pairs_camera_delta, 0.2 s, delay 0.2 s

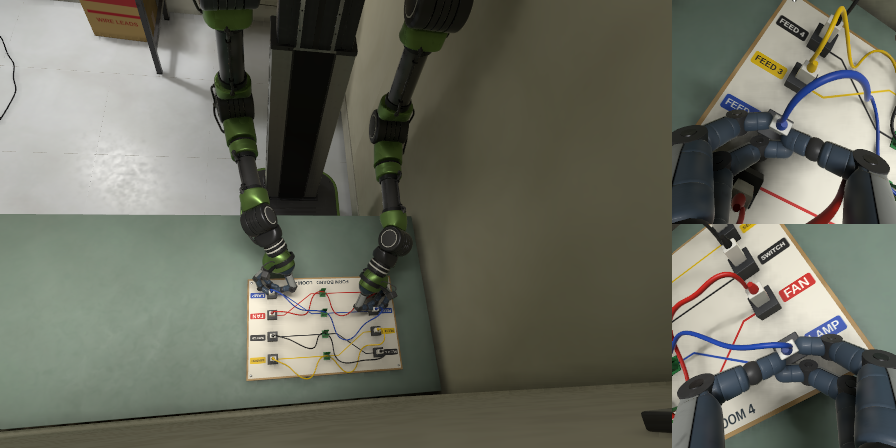R -179 200 1139, -19 85 50, -94 -30 14, 0, tips 0 -7 126, 12 18 132, -12 -2 125. L 107 257 1168, 1 83 55, -83 31 -45, 0, tips 0 6 126, 12 -18 133, -12 2 126. Base. Camera 1162, 18 -41 -89

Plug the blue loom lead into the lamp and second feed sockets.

R: position x=+0 y=-2 z=-1 rotation rx=+0.4 ry=+0.1 rz=-0.1 thumb thumb_x=+0 thumb_y=+12 thumb_z=-8 index index_x=+0 index_y=-21 index_z=-11 middle middle_x=+0 middle_y=-3 middle_z=-2 | L: position x=+0 y=-1 z=-2 rotation rx=+0.3 ry=-0.1 rz=+0.3 thumb thumb_x=+0 thumb_y=-12 thumb_z=-8 index index_x=+0 index_y=+21 index_z=-11 middle middle_x=+0 middle_y=+4 middle_z=-2 | base forward=+0 left=+0 turn_left=+0.0
